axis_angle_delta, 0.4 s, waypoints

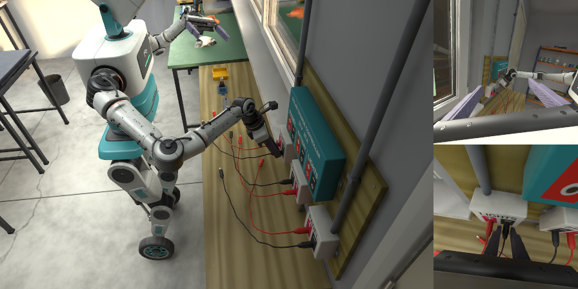R 621 -235 160, 48 3 -88, 7 -100 0, 25. L 396 176 456, 38 -92 -7, -87 -39 32, 128. Base. Camera 448 -1023 948, -5 73 -68, 100 0 -7

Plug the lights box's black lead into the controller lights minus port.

right position: -4.2 2.5 2.8; rotation: -0.01 -0.08 1.00 13.9; gripper: 3.0
base: 0.0 0.0 0.0
